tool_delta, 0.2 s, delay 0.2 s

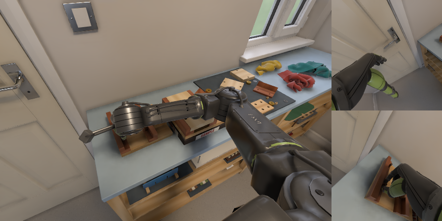R -160 452 346, -4 100 7, -48 -8 87, 1, tips 15 36 124, 16 58 125, 7 44 68, -10 40 61, -22 40 55. L -500 198 177, 1 100 0, 45 0 -89, 96, tips 15 12 123, 21 -106 124, 4 -106 125, -13 -107 122, -28 -104 102. Base. Camera 516, 0 69 73, 100 0 0

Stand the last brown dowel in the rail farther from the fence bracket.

R500500500500500500507t500495500i500505500m500500502r500500502l501500502 L500500500t500499500 B500500500
